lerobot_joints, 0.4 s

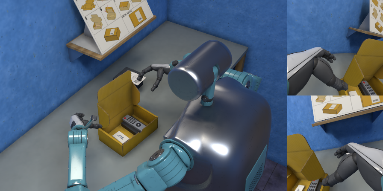R joints 2 55 4 121 66 -44 58, 481 -273 1020, 24 77 -59, 96 -29 0, 84, tips 15 -3 124, 22 96 125, 4 96 125. L joints 50 44 -51 108 58 -40 69, 530 69 1023, -2 -81 -59, -100 2 0, 84, tips 15 3 125, 21 -96 126, 4 -96 125. Torso joints 333. Base. Camera -299 869 2138, 43 -62 -65, -82 -57 -1
{"right_j1.pos": 1.8, "right_j2.pos": 54.9, "right_j3.pos": 3.8, "right_j4.pos": 120.9, "right_j5.pos": 66.2, "right_j6.pos": -44.3, "right_j7.pos": 57.7, "right_grip.pos": 88, "right_thumb_x.pos": 15.4, "right_thumb_y.pos": -3.2, "right_thumb_z.pos": 124.2, "right_index_x.pos": 21.5, "right_index_y.pos": 96.0, "right_index_z.pos": 125.5, "right_middle_x.pos": 4.0, "right_middle_y.pos": 96.4, "right_middle_z.pos": 125.1, "left_j1.pos": 50.4, "left_j2.pos": 43.9, "left_j3.pos": -51.1, "left_j4.pos": 108.5, "left_j5.pos": 58.3, "left_j6.pos": -40.2, "left_j7.pos": 69.4, "left_grip.pos": 87, "left_thumb_x.pos": 15.3, "left_thumb_y.pos": 2.7, "left_thumb_z.pos": 124.5, "left_index_x.pos": 21.1, "left_index_y.pos": -96.2, "left_index_z.pos": 125.6, "left_middle_x.pos": 3.9, "left_middle_y.pos": -95.9, "left_middle_z.pos": 125.1, "t1.pos": 333.4, "forward.pos": 0.0, "left.pos": 0.0, "turn_left.pos": 0.0}

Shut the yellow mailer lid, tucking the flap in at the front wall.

{"right_j1.pos": -4.6, "right_j2.pos": 54.2, "right_j3.pos": 3.8, "right_j4.pos": 116.7, "right_j5.pos": 67.0, "right_j6.pos": -27.6, "right_j7.pos": 36.1, "right_grip.pos": 57, "right_thumb_x.pos": 15.5, "right_thumb_y.pos": 13.3, "right_thumb_z.pos": 124.3, "right_index_x.pos": 21.5, "right_index_y.pos": 80.9, "right_index_z.pos": 125.5, "right_middle_x.pos": 4.0, "right_middle_y.pos": 80.4, "right_middle_z.pos": 125.1, "left_j1.pos": 55.8, "left_j2.pos": 40.4, "left_j3.pos": -49.0, "left_j4.pos": 108.9, "left_j5.pos": 50.9, "left_j6.pos": -41.4, "left_j7.pos": 68.5, "left_grip.pos": 59, "left_thumb_x.pos": 15.3, "left_thumb_y.pos": -11.6, "left_thumb_z.pos": 124.6, "left_index_x.pos": 21.0, "left_index_y.pos": -81.6, "left_index_z.pos": 125.7, "left_middle_x.pos": 3.9, "left_middle_y.pos": -79.9, "left_middle_z.pos": 125.1, "t1.pos": 333.4, "forward.pos": 0.0, "left.pos": 0.0, "turn_left.pos": 0.0}
